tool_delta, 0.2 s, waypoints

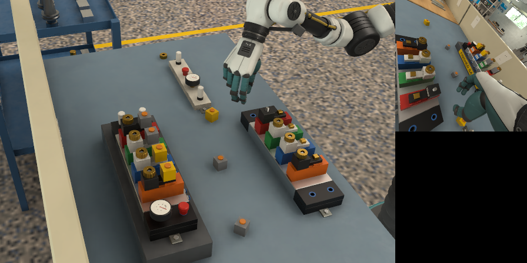R 144 730 1035, 0 100 0, -49 0 -87, 30, tips 15 24 124, 24 69 125, 6 70 125, -10 40 66, -21 39 60. Base. Camera 858, 2 64 77, 100 -3 0

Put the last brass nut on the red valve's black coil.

R487493516500500483501t499500500i500500500m499501499r500500499l500500500 B500500500
